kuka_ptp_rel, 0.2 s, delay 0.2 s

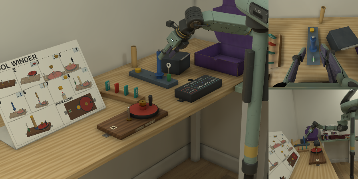R joints 28 89 -74 122 -117 83 58, 697 297 144, 54 36 -76, 56 -83 0, 46. Torso joints 617. Base. Camera -1115 682 796, 91 -12 -40, -15 -99 -5

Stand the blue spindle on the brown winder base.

PTP_REL {A1 -0.86, A2 -0.97, A3 -1.78, A4 -1.75, A5 -1.84, A6 -1.42, A7 -0.53}
